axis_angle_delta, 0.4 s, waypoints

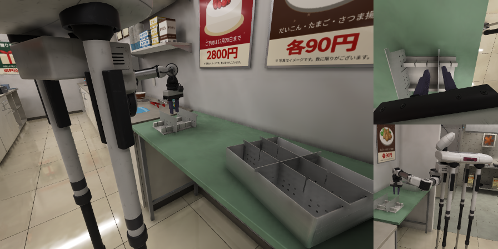R 642 73 128, 0 0 -100, -98 20 0, 30. Base. Camera -109 -502 376, 79 52 -33, 54 -84 -4

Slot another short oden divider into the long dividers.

position: 4.5 12.4 -0.3; rotation: 0.00 0.02 -1.00 13.4
base: 0.0 0.0 0.0
